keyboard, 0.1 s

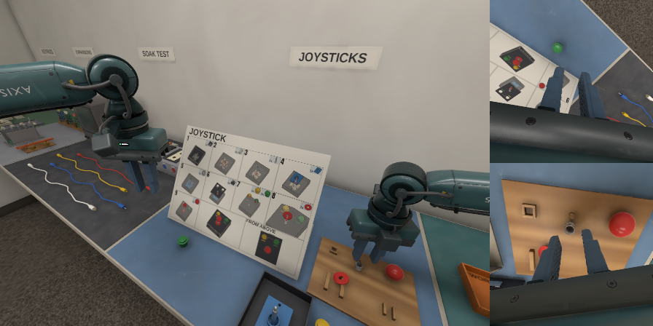R 279 414 276, 0 100 -1, 98 0 -17, 28. L -203 247 322, -1 100 0, -100 -1 9, 21. Base. Camera 472, 0 51 86, 100 0 0

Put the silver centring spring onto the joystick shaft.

R> a1 f5
